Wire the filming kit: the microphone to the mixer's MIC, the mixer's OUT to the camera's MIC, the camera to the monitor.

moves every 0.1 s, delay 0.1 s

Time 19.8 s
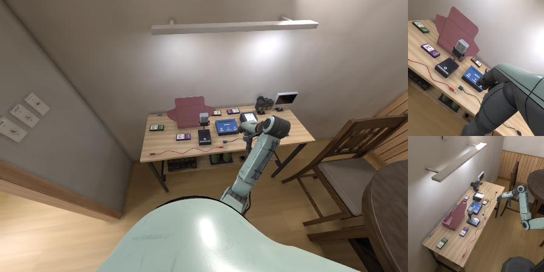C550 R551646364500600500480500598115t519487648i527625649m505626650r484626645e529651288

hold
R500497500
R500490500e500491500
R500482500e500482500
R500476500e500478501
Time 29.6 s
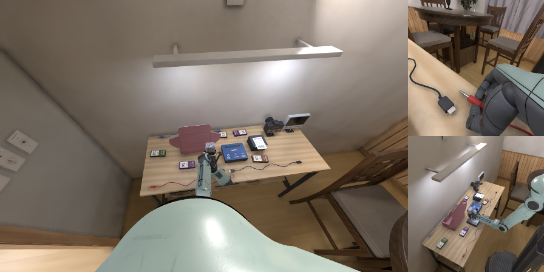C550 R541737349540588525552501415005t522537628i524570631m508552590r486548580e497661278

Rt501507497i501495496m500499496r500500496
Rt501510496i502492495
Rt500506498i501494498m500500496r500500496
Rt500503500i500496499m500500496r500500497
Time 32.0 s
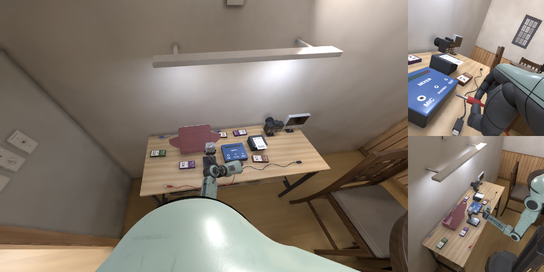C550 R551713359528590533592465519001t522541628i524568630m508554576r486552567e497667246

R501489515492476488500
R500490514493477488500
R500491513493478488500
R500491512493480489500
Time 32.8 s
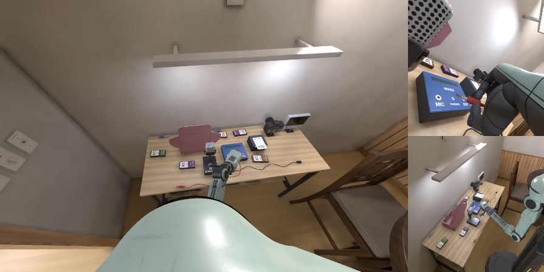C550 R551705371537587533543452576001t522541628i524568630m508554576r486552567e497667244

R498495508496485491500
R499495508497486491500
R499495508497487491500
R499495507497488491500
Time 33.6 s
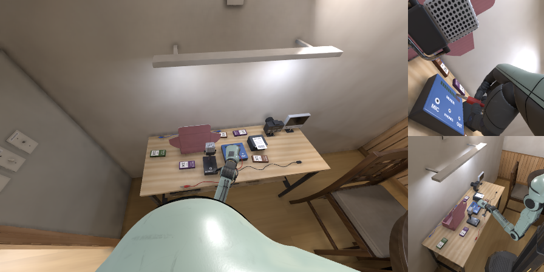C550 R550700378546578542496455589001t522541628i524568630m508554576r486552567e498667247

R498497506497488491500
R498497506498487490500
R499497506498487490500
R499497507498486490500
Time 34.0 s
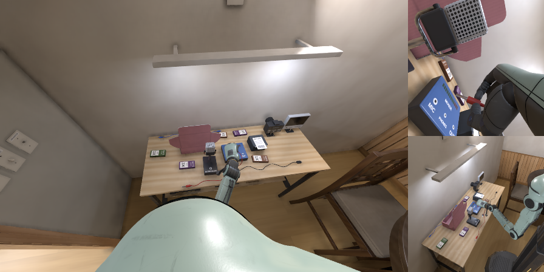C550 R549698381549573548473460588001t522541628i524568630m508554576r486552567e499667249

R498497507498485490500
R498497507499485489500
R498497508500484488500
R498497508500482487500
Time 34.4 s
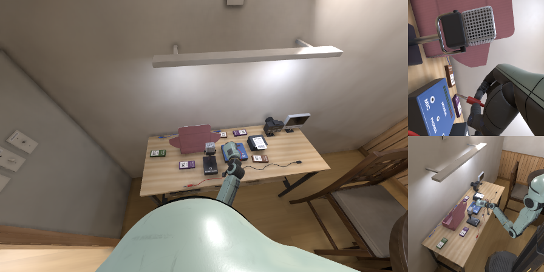C550 R549697385548566557449468580001t522541628i524568630m508554576r486552567e501667252

R498498508499481486500
R497499508499480485500
R497499508500479484500
R497500508501480485500
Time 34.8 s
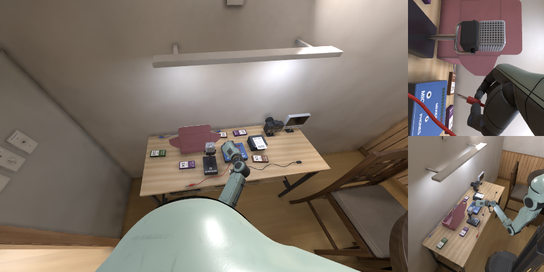C550 R547695389543557570423482562001t522541628i524568630m508554576r486552567e505666258

R497501506501482487500
R497501504500487491500t501510496i502489495
R498500503500492494500
Rt501507498i501492497m500500499
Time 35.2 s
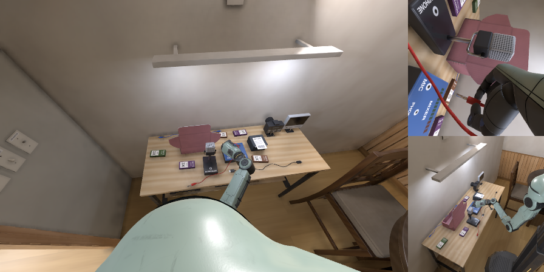C550 R545695392533548581408498539001t522541628i524568631m508554576r486552567e509665263

Rt501505499i501495498
R500499500
Ri501494497
hold
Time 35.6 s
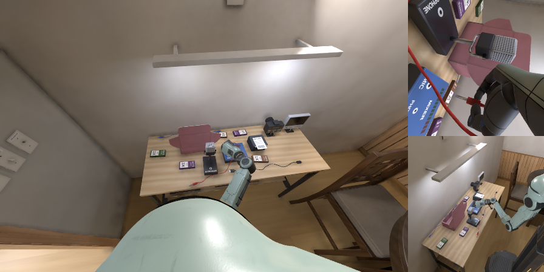C550 R545695392532547582407500536002t521540629i524568631m508554575r486552567e510664264

hold
R499505500501501500500
R499511499502502500500
R499519498504504500500
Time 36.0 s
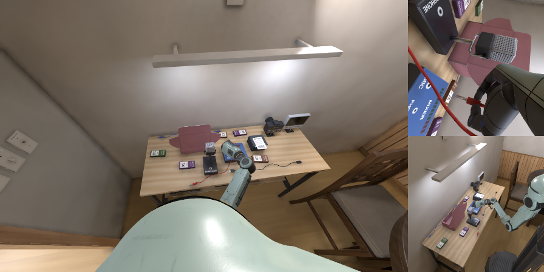C550 R545696392533546582407500537002t521540629i524568631m508554575r486552567e510664264

R499525498506506499500
R498526498505505499500
R498522498503503499500t502508497i502493496
R499516499t502509496i502492495
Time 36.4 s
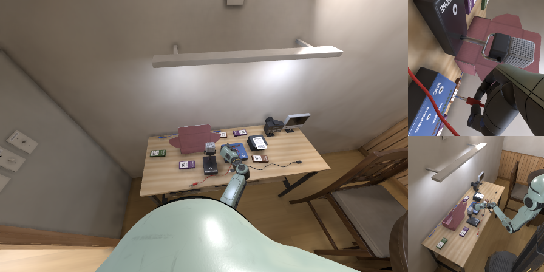C550 R545705392539541583410498543002t521540629i524568631m508554575r486552567e507665261

R500512499t501506497i501494497
hold
hold
R500500500t502506498
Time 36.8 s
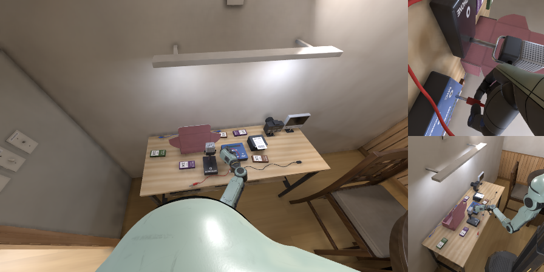C550 R544711391540540583410498544002t521540629i525568631m508554575r486552567e507665261

hold
hold
hold
hold
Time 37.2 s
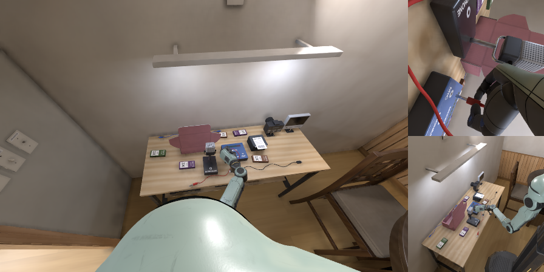C550 R545711391540540583410498544002t522540629i524568631m508554575r486552567e507665261

R500503500500501500500
R500506500
R500507500
R500506501
R500505500
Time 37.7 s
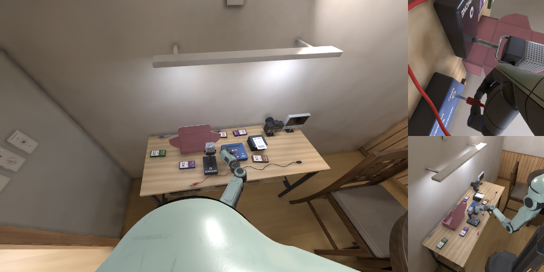C550 R545713392540540583411498545002t522540629i524568631m508554575r486552567e507665261

R500505500
Rt502507497i502493496
Rt502508497i502492496
Rt502509496i502491495
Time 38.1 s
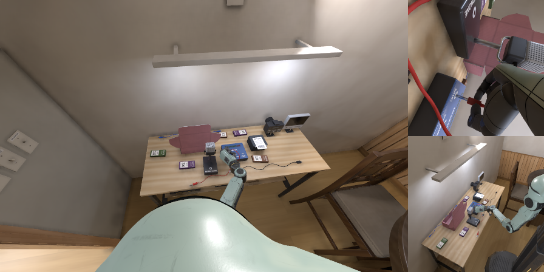C550 R545714392540539583411497545002t521540629i525568631m508554575r486552567e508665262

Rt502510496i501490495
R500504499t502511495i501489494
hold
R500500500t503511496
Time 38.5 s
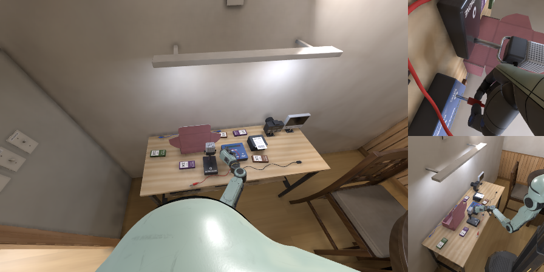C550 R545714392540540583411497545001t521541628i524568631m508554575r486552567e508665262

R500497500
R500494500
R500493500t502507497i502492496
R500495500t502505498i501494497
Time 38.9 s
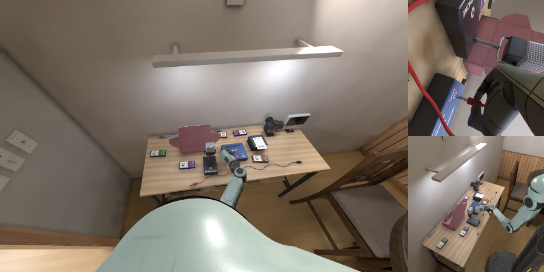C550 R544712391540540582411498545001t521541628i524568631m508554575r486552567e507665261

hold
hold
R500500500
hold
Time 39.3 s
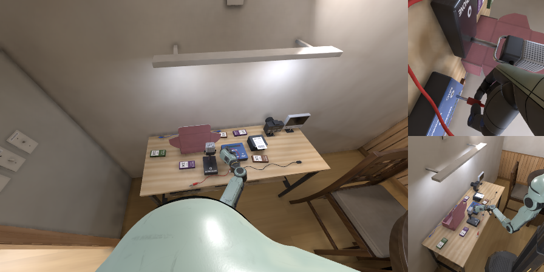C550 R545711392540540582411498545001t522541629i524568631m508554575r486552567e507665261

hold
R500503498500500501500
R500505497
R500506498
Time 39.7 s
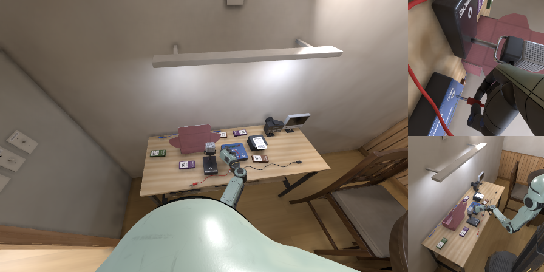C550 R545712391540540582411497545001t522541629i524568631m508554575r486552567e507665261

R499506499
R499506500
R500505500
hold
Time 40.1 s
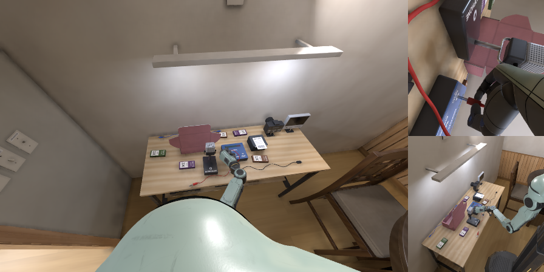C550 R544715391540540583411497545001t522541629i524568631m508554575r486552567e507665261

hold
hold
R500503500t502508497i502491496m500500502r500500501
R500506500t502513495i503487493
